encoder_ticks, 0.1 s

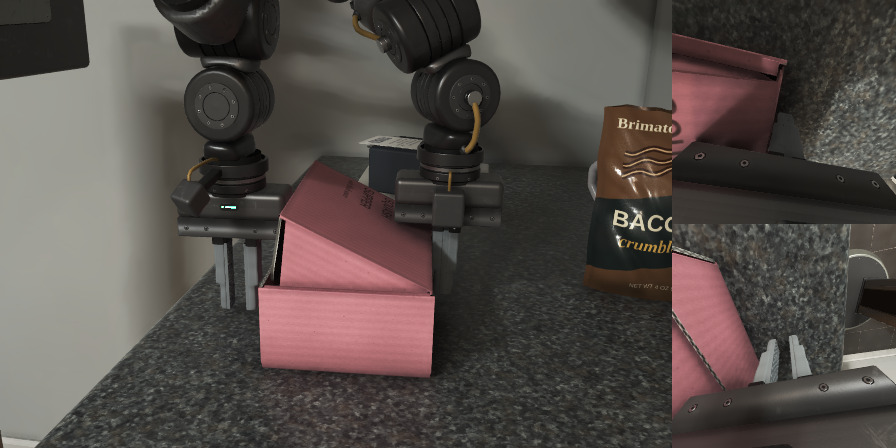R joints 92 -1 -118 97 -62 -1 85, 451 -21 22, 1 0 -100, -98 -21 -1, 16. L joints 88 -7 -127 41 -63 26 66, 648 84 27, -1 0 -100, 98 21 -1, 0. Torso joints 844. Base. Camera 787 -645 333, -32 89 -31, 94 34 0
3100,2040,708,3154,1342,2034,3014,16,3054,1970,605,2510,1332,2347,2804,0,844,0,0,2048

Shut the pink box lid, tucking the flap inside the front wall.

3097,2038,707,3148,1341,2038,3012,16,3042,1963,598,2500,1339,2342,2802,3,844,0,0,2048
